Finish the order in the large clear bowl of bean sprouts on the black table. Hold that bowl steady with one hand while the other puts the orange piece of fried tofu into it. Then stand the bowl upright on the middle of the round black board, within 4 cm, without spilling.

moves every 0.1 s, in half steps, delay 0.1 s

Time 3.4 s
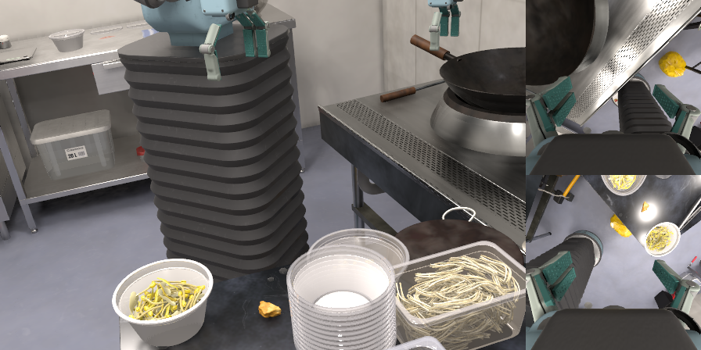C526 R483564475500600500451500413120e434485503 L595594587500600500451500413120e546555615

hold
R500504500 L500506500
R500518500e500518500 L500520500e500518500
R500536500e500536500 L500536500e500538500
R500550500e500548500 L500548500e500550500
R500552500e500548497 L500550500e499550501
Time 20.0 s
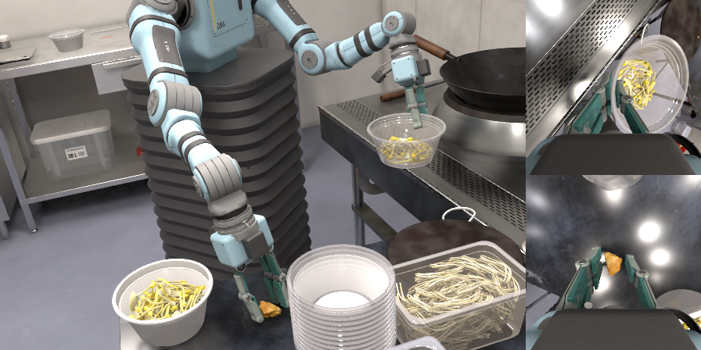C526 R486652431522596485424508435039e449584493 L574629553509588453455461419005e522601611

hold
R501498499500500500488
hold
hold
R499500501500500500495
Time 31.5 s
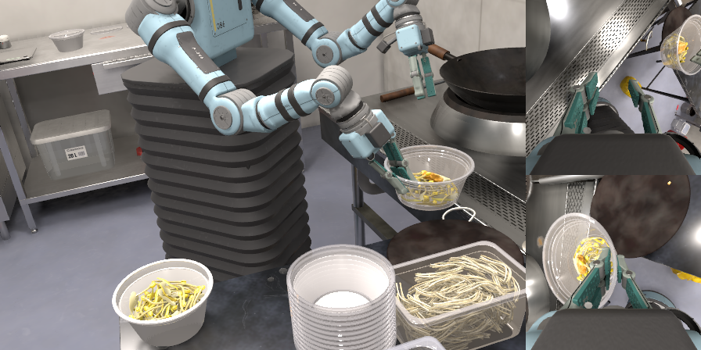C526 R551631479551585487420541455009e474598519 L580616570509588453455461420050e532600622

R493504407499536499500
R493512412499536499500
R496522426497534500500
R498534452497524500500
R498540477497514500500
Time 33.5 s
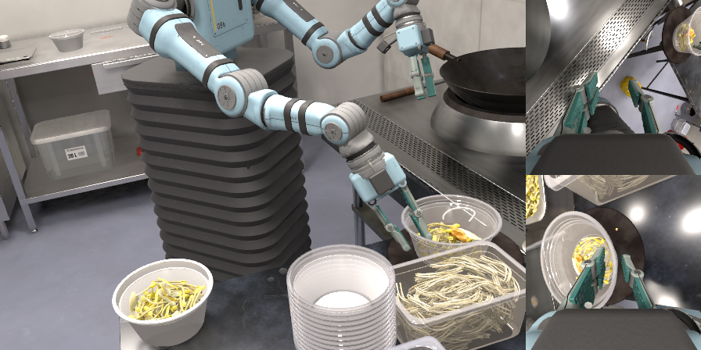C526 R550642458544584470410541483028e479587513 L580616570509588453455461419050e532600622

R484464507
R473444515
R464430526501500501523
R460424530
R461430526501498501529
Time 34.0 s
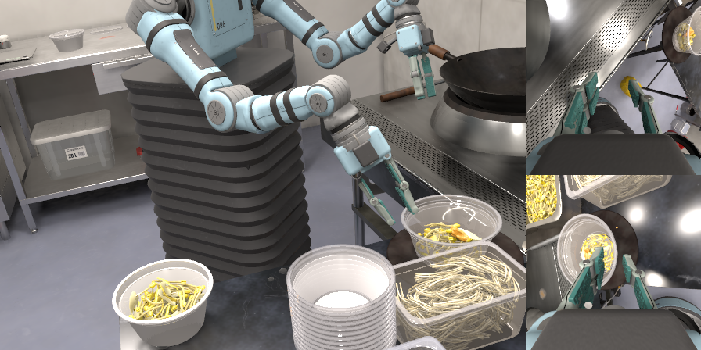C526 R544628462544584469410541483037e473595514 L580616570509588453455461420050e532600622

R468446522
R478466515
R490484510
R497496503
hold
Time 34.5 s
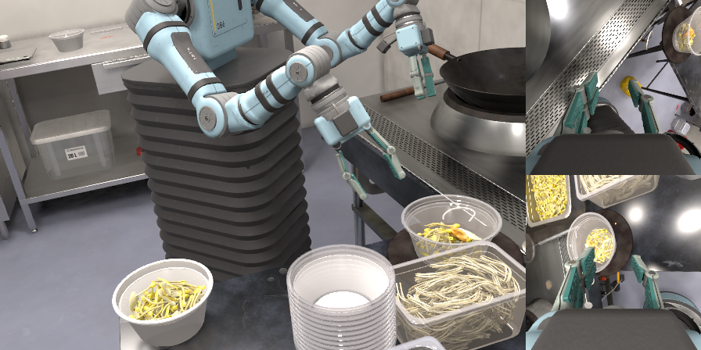C526 R537618466545584470410541483060e468598513 L580616570509588453455461420050e532600622

hold
hold
hold
hold
hold
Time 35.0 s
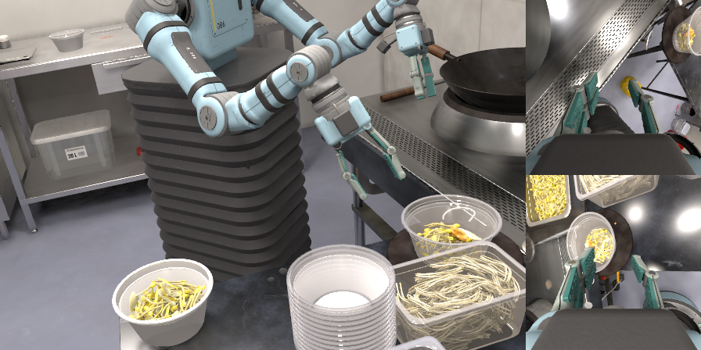C526 R537618466544585470410541483060e468598513 L580616570509588453455461420050e532600622

hold
hold
hold
hold
hold
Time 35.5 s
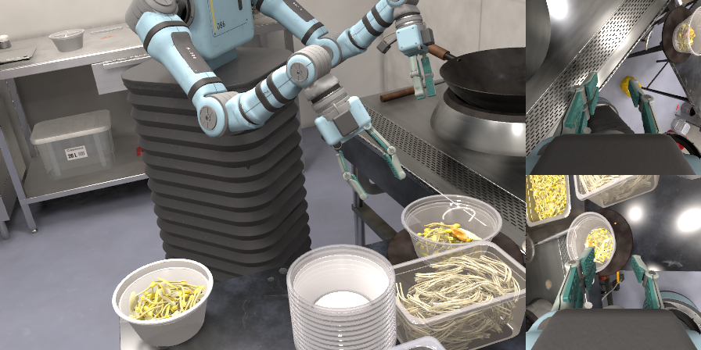C526 R537618466544585470410541483060e468598513 L580616570509588453455461420050e532600622

hold
hold
hold
hold
hold
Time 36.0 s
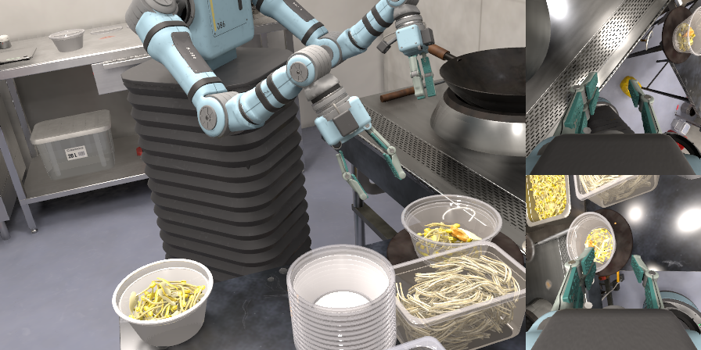C526 R538618466544585470410541483060e468598513 L580616570509588453455461420050e532600622

hold
hold
hold
hold
hold
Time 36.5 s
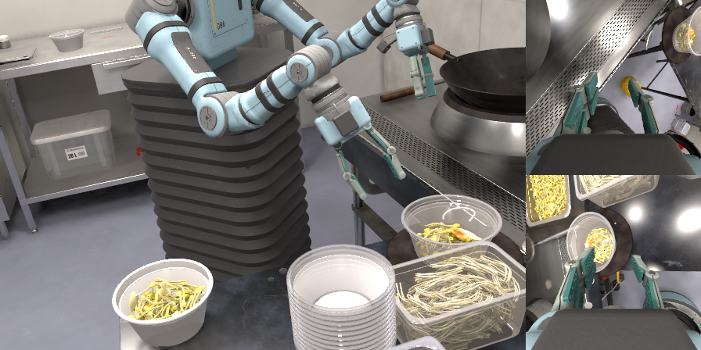C526 R538618466544585470410541483060e468598513 L580616570509588453455461420050e532600622

done
